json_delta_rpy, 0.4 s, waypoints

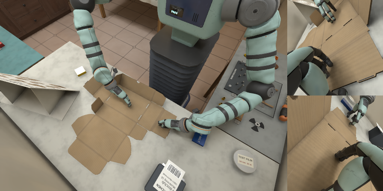R 450 -96 13, 1 1 -100, 6 100 1, 81, tips 13 -7 104, 17 88 105, 4 88 104. L 435 185 1, 4 -9 -100, -42 90 -10, 32, tips 12 -9 91, 13 -70 92, 5 -37 62. Base. Camera 660 216 684, -39 -31 -87, -59 80 -2

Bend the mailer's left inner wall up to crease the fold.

{"right": {"position": {"x": -0.4, "y": -1.3, "z": -7.4}, "rotation": {"roll": -0.8, "pitch": 0.4, "yaw": 0.1}, "thumb": {"thumb_x": 0.0, "thumb_y": -4.1, "thumb_z": -1.0}, "index": {"index_x": 0.0, "index_y": 2.4, "index_z": -1.1}, "middle": {"middle_x": 0.0, "middle_y": 2.2, "middle_z": 1.1}}, "left": {"position": {"x": 1.1, "y": -9.7, "z": -3.7}, "rotation": {"roll": -0.3, "pitch": 0.1, "yaw": -0.1}, "grip": 0.39, "thumb": {"thumb_x": 0.4, "thumb_y": -0.1, "thumb_z": 0.1}, "index": {"index_x": 0.1, "index_y": 0.1, "index_z": -0.1}, "middle": {"middle_x": 0.0, "middle_y": 0.0, "middle_z": 0.2}}}
